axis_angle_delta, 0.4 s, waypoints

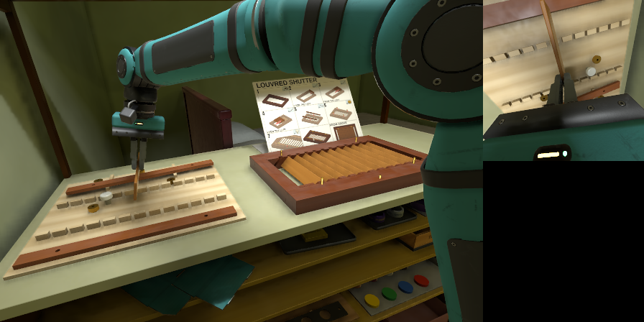R 551 567 124, -6 22 -97, -27 94 23, 5. Base. Camera -43 322 346, 93 -2 -37, -4 -100 -7

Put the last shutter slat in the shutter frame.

position: 3.5 -16.5 -0.5; rotation: 0.97 0.25 -0.04 11.0; gripper: 0.0
base: 0.0 0.0 0.0
